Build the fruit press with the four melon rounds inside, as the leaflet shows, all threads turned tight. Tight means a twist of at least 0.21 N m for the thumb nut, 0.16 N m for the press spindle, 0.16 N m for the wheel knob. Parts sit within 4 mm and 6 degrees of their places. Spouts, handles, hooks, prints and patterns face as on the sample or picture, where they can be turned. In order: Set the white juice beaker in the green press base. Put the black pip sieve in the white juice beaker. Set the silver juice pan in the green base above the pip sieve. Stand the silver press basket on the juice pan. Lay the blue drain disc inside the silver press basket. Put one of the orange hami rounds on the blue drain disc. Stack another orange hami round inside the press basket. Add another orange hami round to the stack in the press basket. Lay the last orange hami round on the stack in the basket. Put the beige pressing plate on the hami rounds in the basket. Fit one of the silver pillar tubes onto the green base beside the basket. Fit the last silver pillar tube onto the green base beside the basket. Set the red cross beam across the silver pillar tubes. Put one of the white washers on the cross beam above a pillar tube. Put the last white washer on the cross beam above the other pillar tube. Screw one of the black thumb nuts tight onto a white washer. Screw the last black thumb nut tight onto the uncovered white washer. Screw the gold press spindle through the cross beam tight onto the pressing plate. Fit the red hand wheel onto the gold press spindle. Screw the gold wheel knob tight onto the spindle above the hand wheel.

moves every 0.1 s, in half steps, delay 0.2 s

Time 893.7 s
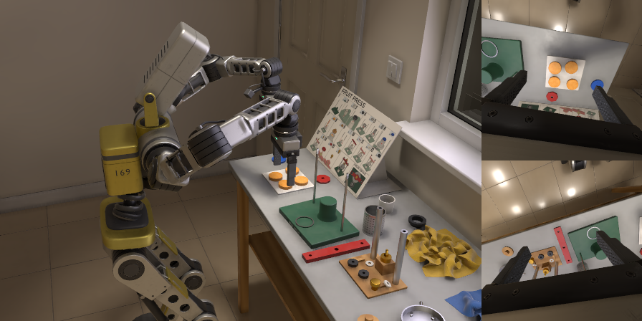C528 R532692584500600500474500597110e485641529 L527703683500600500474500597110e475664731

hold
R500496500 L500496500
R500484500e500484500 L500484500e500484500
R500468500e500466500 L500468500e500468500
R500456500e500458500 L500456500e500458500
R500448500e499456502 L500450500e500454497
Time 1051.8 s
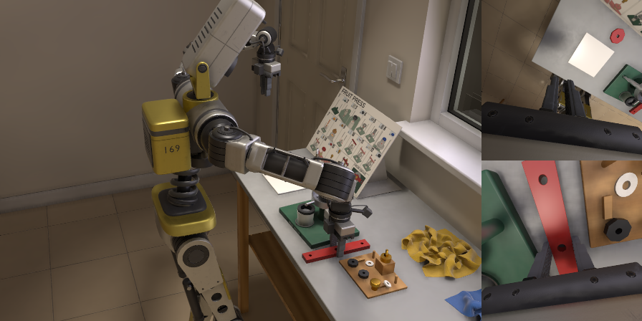C528 R576763588501600500535500406034e559666532 L524688723500600500562500421012e460657745

R514418508502478497500
R521402512504472495500
R522396514504468495500
R523392516502466494500
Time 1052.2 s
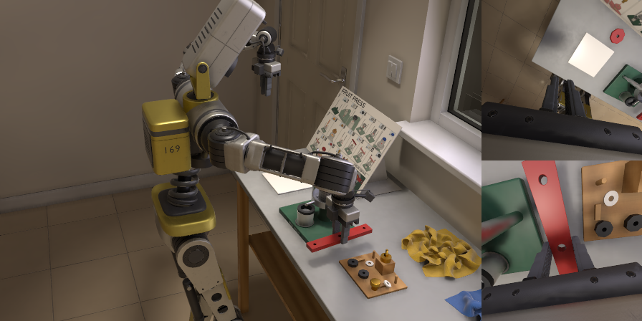C528 R579747589503600502548500412034e557658528 L524688723500600500562500421012e460657745

R523392516502468494500e490456493
R523394519502468494500e493456500
R525394520501468496500e495460504
R522396524501466496500e497462510
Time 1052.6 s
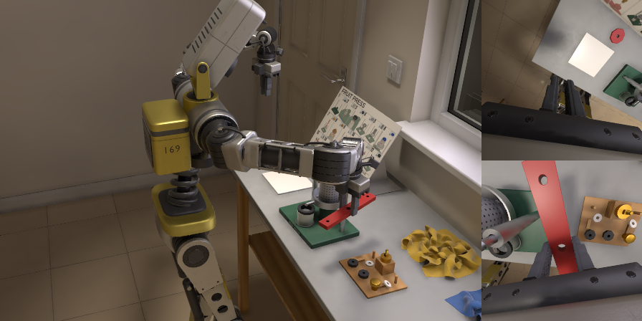C528 R584724593506600505569499427034e555649526 L524688723500600500562500421012e460657745

R515400531499460494500e502462518
R496418546498448496500e509466531
R476442564494436498500
R458470578492426501500
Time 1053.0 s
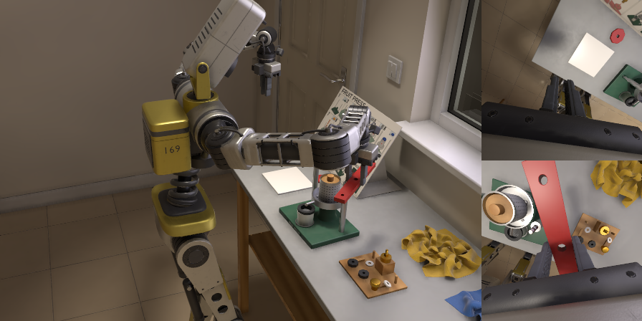C528 R586701602507600506591496459034e555641530 L524688723500600500562500421012e460656745

R447490587490420503500
R444502588490422503500
R447508580492428504500e522496580
R461512561495444504500e514502562
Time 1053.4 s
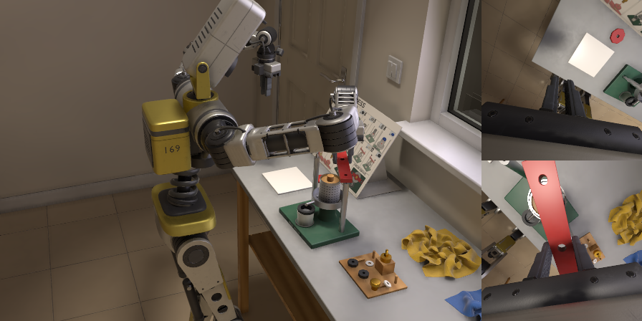C528 R576699618503600502599497510034e561638546 L524688723500600500562500421012e460656745

R475512538498464503500e508504540
R487506518500482503500e503502520
R496500505
hold
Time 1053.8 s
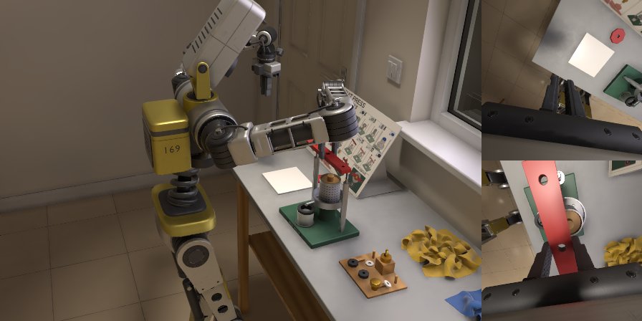C528 R570702628500600500592500540034e563639556 L524688723500600500562500421012e460657745

hold
R514502505
R523508509500502500500
R522512511
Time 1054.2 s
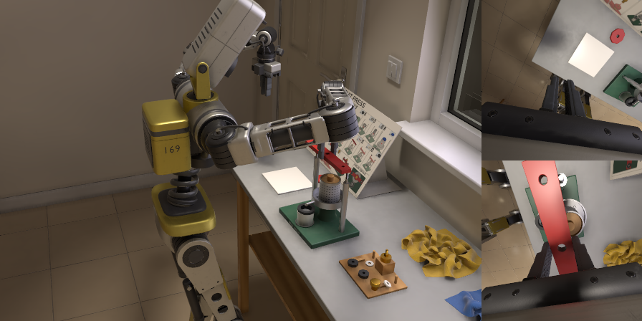C528 R572702629500600501592500540034e564639557 L524688723500600500562500421012e460657745

R516512509
R508506503
hold
hold
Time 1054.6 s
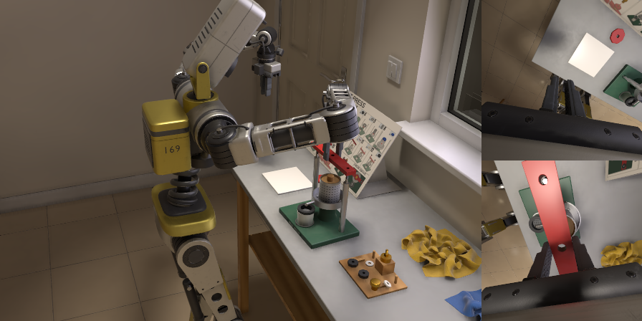C528 R574705630500600500592500539034e564641559 L524688723500600500562500421012e460657745

hold
R500500500
R500504500
R499506502
R499508502
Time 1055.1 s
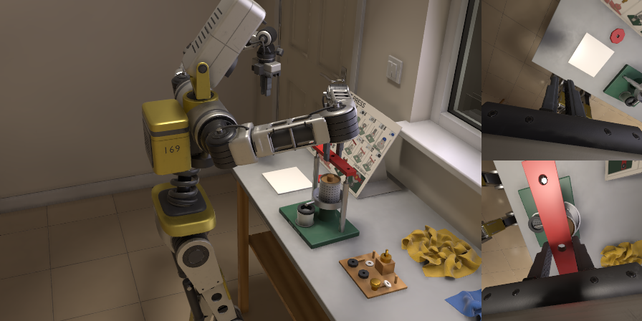C528 R574706630500600501592500539034e564641559 L524688723500600500562500421012e460657745

R500508500
R500508500
R500508500
R500508500
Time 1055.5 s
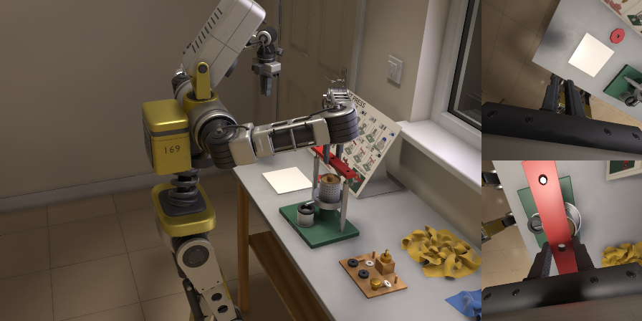C528 R574708630500600500592500539034e565642559 L524688723500600500562500421012e460657745

R500508500
R500508500
R500508500
R500508500
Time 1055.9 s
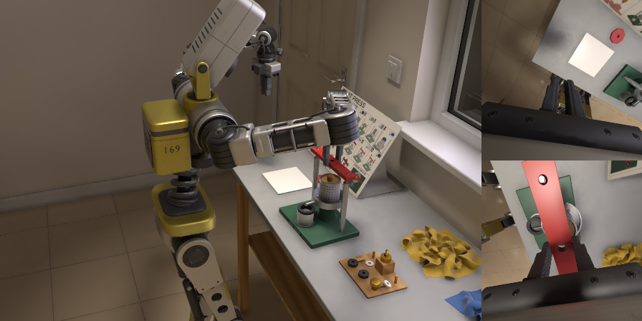C528 R574710630500600501592500539034e565643559 L524688723500600500562500421012e460657745

R500508500
R500510500
R500512500
R500512500
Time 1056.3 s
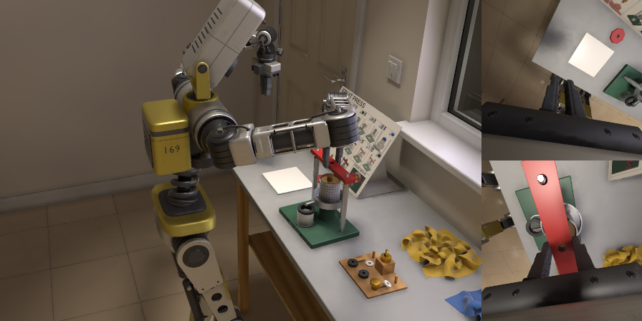C528 R574712630500600501592500540034e565644559 L524688723500600500562500421012e460657745

R500498500500500500500
hold
hold
hold
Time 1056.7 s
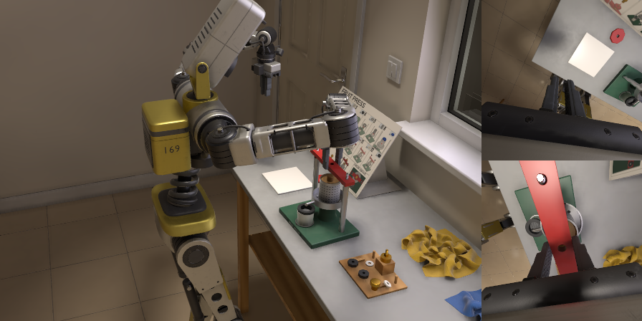C528 R574712630500600501592500540034e565645559 L524688723500600500562500421012e460657745

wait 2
R500498500498502499500
hold
R503498500498500499500
R502500501
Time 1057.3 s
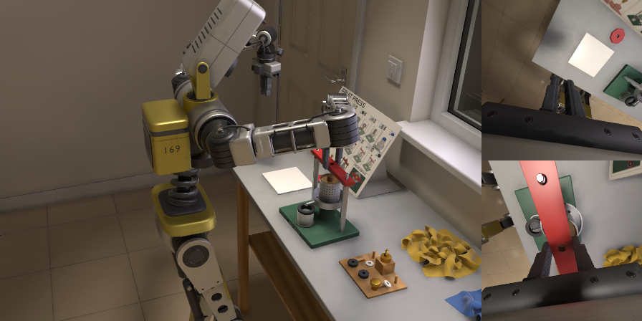C528 R574712630500600501592500539034e565644559 L524688723500600500562500421012e460657745

hold
hold
R500500500498504499500
R498500499498502499500
hold
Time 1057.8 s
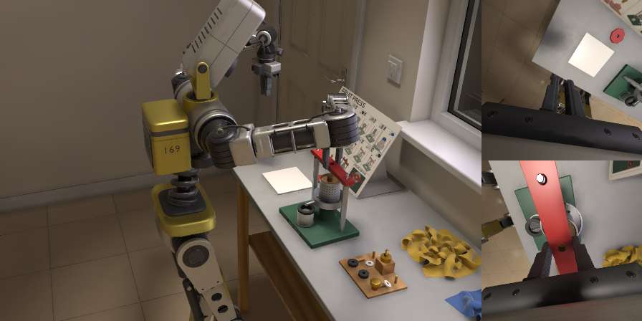C528 R574712630500600501592500539034e565644559 L524688723500600500562500421012e460657745

hold
R501500498498498499500
R501500498498500499500
R501500498499502502500
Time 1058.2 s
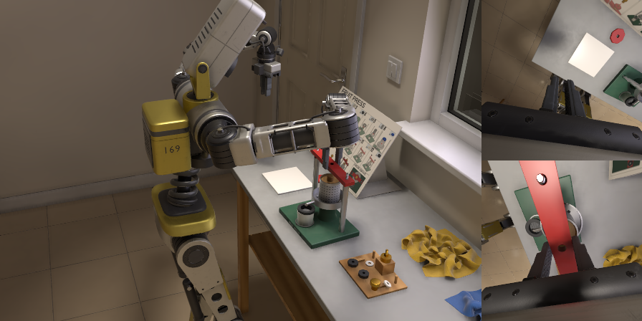C528 R574712630500600501592499539034e565644559 L524688723500600500562500421012e460657745

hold
R503500500498500499500
R502502501
R500506500
R500510500
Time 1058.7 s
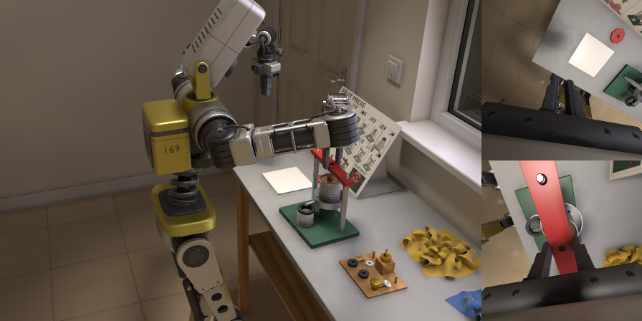C528 R574712630500600501592500539034e565645559 L524688723500600500562500421012e460657745

R500498500500500500500
hold
hold
hold
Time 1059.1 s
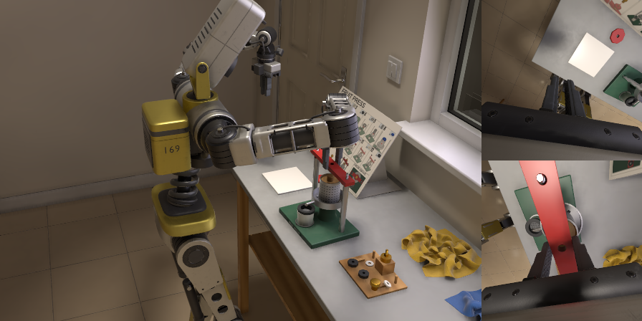C528 R574712630500600501592500540034e565645559 L524688723500600500562500421012e460657745

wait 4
R503498500
R502498501
R500500500498498499500
R499500502498500499500
R499500502500504500500
R498500499
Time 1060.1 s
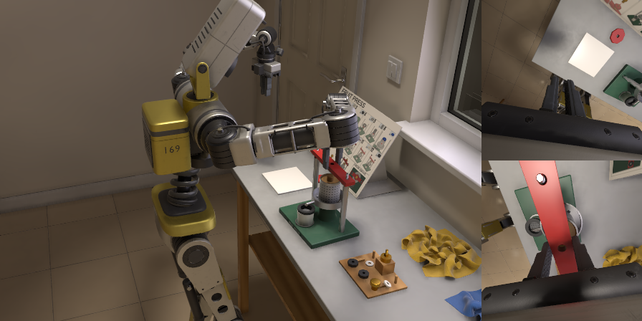C528 R574712630500600501592500540034e565645560 L524688723500600500562500421012e460657745

R498500499500500500500
R500500497500498500500
hold
R501500498500500500500
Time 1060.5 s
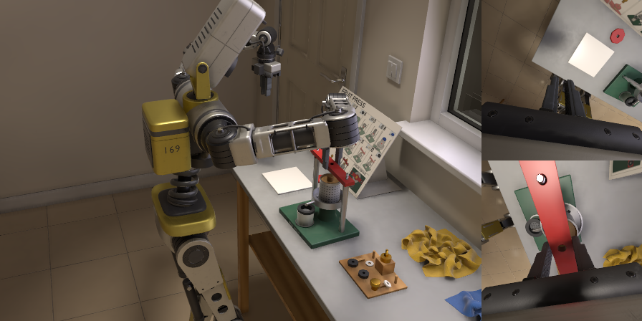C528 R574712630500600500592500540034e565645559 L524688723500600500562500421012e460657745

R503500500500504500500
hold
R503498500500500500500
R502502501
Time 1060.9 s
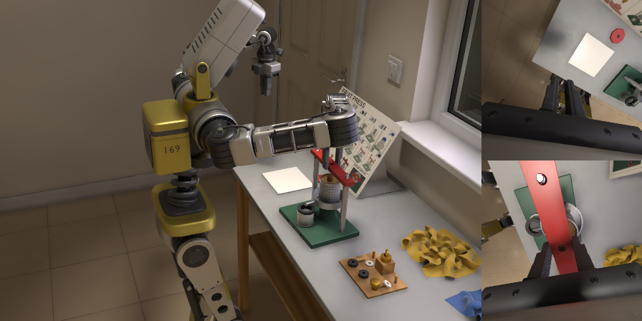C528 R574712630500600500592500539034e565645560 L524688723500600500562500421012e460657745

R500504500
R500506500
R500508500
hold
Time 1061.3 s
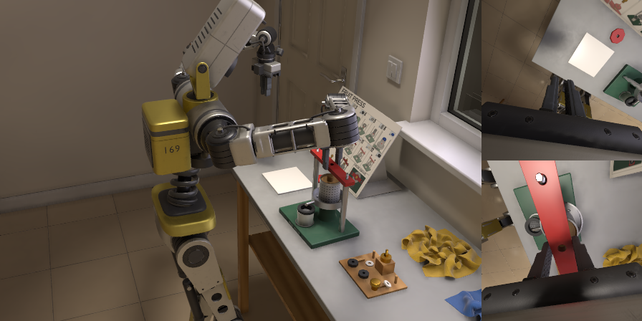C528 R574713630501600499592500539034e565645560 L524688723500600500562500421012e460657745

R500498500500500500500
R500496500502500501500
hold
hold
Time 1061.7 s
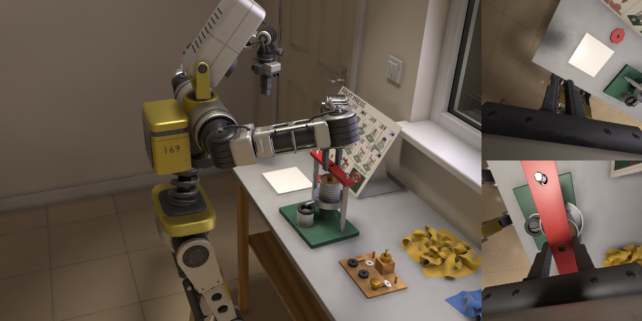C528 R574714630500600499592500539034e566645560 L524688723500600500562500421012e460657745

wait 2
R500500500500500500512
hold
R500500500502500501500
hold
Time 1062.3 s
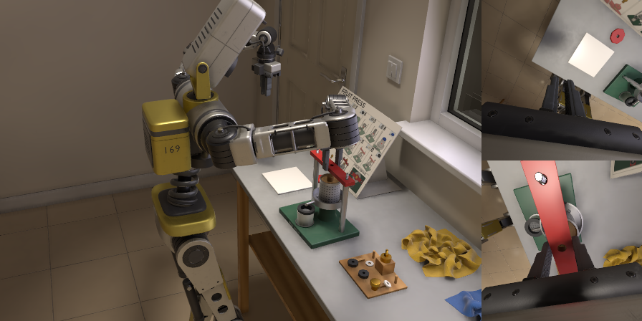C528 R574713630500600500592500539046e566645560 L524688723500600500562500421012e460657745

hold
hold
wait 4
R499484502
R500468497500500500488
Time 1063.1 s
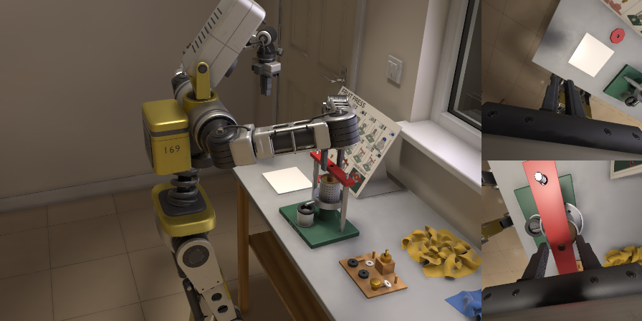C528 R574714630499600500592500539046e566645559 L524688723500600500562500421012e460657745

R507464480
R516470460501502498500
R528472434
R536474415500502497500
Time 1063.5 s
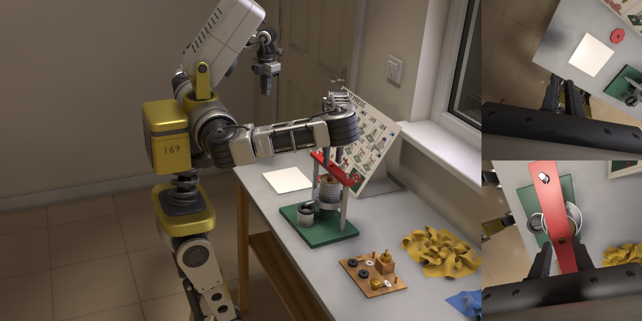C528 R575707627500600501592500539034e564643555 L524688723500600500562500421012e460657745

R539488405498504499500
R539508402
R535536410499504502500e478520438
R532562422499506502500e482526450
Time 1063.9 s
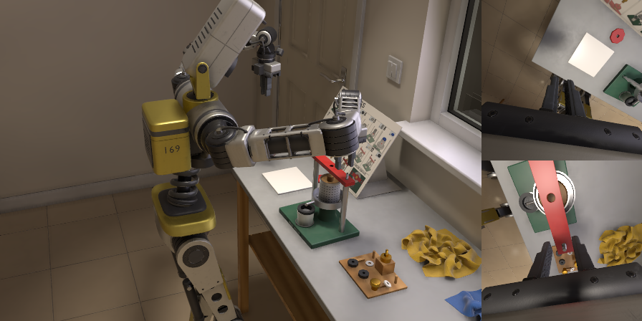C528 R583704609501600501593499537034e560644538 L524688723500600500562500421012e460657745

R528580434499506502500e486534461
R525588442500506500500
R524590446502506501500
R523590448502506501500
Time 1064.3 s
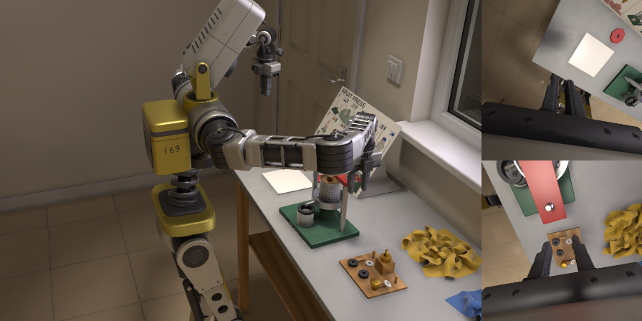C528 R590718592500600500594500533034e557651528 L524688723500600500562500421012e460657745

R521592446501506498500
R521592451501506498500
R517590456500506500500
R517586463e502528504
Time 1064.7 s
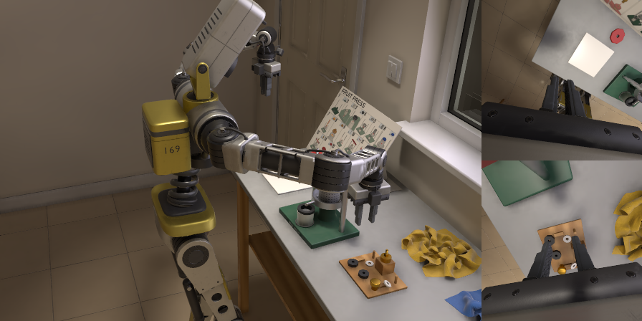C528 R595738580500600501596500529034e555660524 L524688723500600500562500421012e460657745

R513566472498502499500
R507544483498502499500
R503522492
hold
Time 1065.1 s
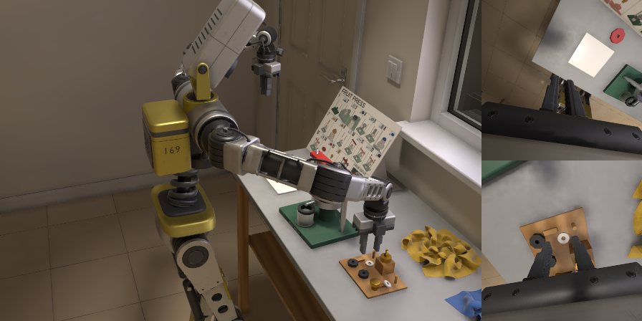C528 R598756573499600501597500526034e556666526 L524688723500600500562500421012e460657745

hold
R500498500
hold
hold
R502498501
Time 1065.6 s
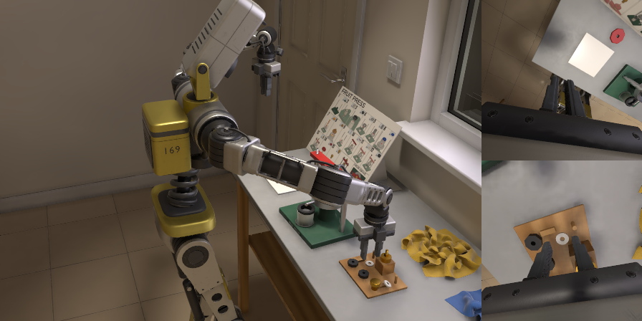C528 R598757572500600501597500526034e556666526 L524688723500600500562500421012e460657745

hold
hold
hold
R498514499
R500528497
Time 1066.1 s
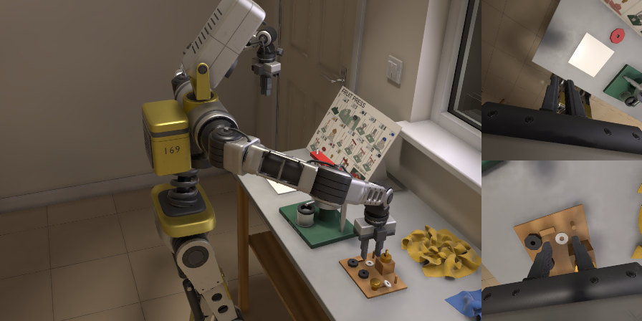C528 R599756572500600501597500526034e556666526 L524688723500600500562500421012e460657745

R500532497
R500526500
R500516500
hold
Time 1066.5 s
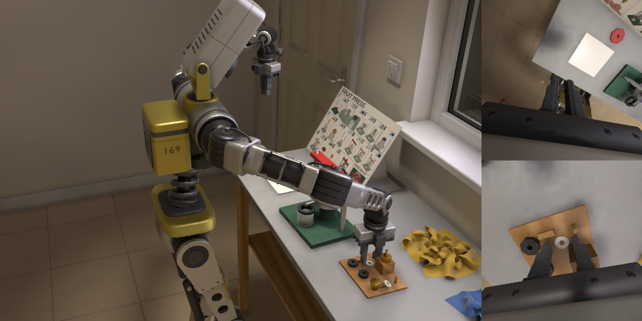C528 R598762572500600501597500526034e557669527 L524688723500600500562500421012e460657745

R500500500
R499498502500500500486
hold
hold
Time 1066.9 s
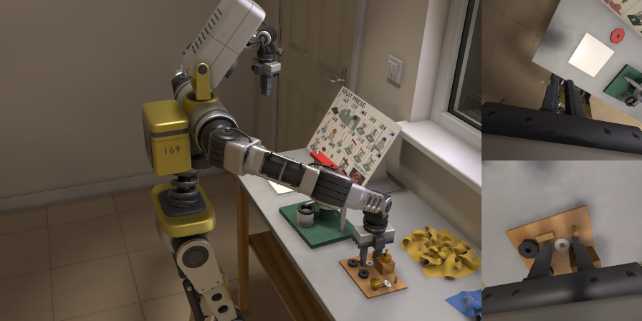C528 R598763572500600501597500526032e557669528 L524688723500600500562500421012e460657745

R501500498500500500495
hold
hold
hold
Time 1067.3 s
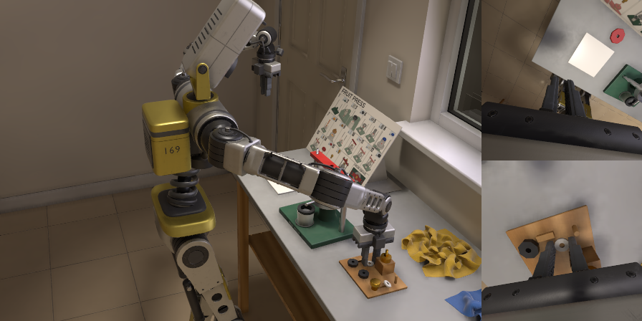C528 R598763572500600501597500526023e557669528 L524688723500600500562500421012e460657745

hold
hold
R499502502
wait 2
R500502500
hold
R500498500
R500480500
R500456500500498500500
R499428502500494500500
R498408503500488500500
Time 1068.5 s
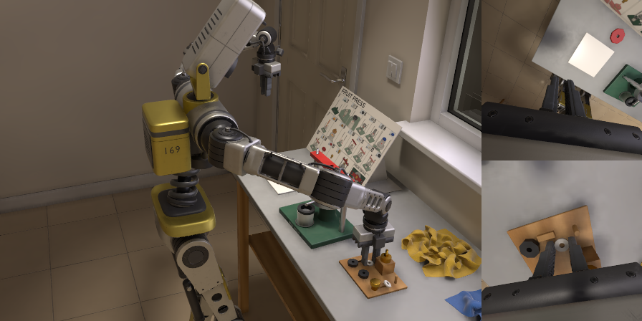C528 R598760572500600501596500526023e556667526 L524688723500600500562500421012e460657745

R496396509500486500500e487454481 Le500498500
R493394517502484501500e491454489
R491394526502482501500
R485398534499482502500
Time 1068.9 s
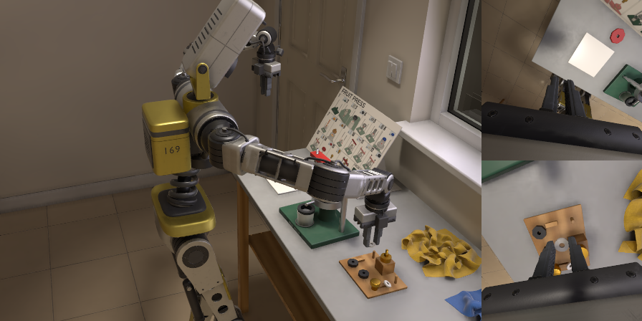C528 R598739574500600501594499535023e553658522 L524688723500600500562500421012e460657745

R480404545499482502500
R477410555500482500500
R475420566500482500500
R471430575502482501500
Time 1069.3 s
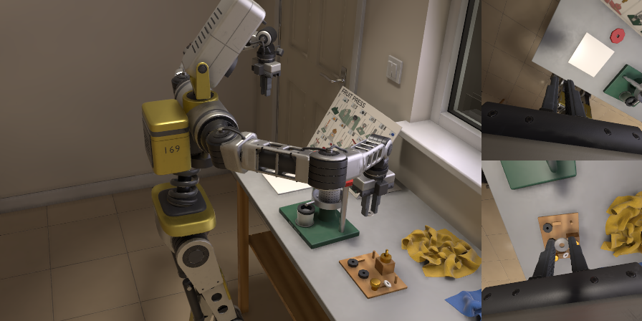C528 R594717582499600501588500548023e554650524 L524688723500600500562500421012e460657745

R466444584502482501500e523466551
R463454592500482500500e524466562
R461468598500484500500e526472570
R460478600502486501500e524478576
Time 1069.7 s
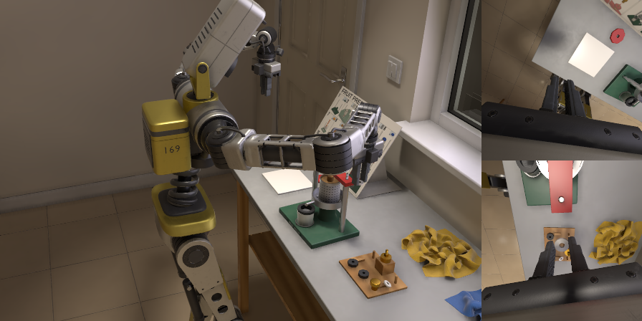C528 R586701602499600501579500561023e558643535 L524688723500600500562500421012e460657745

R460482600502486501500
R459486601502484501500
R459490601502484501500
R460494600503484500500
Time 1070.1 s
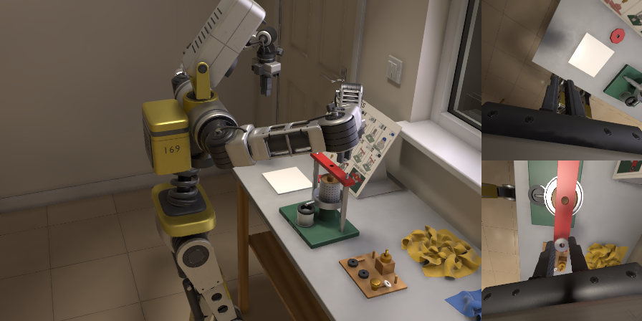C528 R578697621499600501573500568023e563639553 L524688723500600500562500421012e460657745

R461500598501484498500
R466508589500486500500
R474516563502488501500
R484522536503492500500
